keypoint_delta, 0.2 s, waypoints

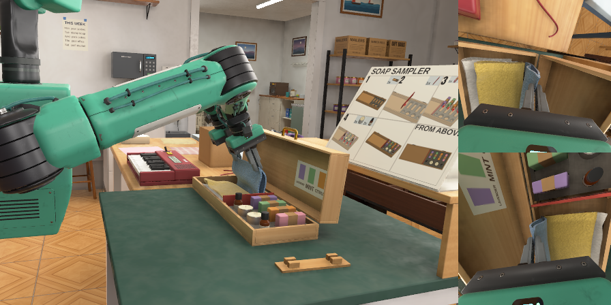R 98 256 1221, 41 90 16, -84 44 -31, 4. L 38 257 1378, 41 90 15, 84 -44 32, 4. Base. Camera 379, 1 17 98, 100 -5 0

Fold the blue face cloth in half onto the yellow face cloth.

R491510497497501499504497501 L491509497496503499503499502 B500500500
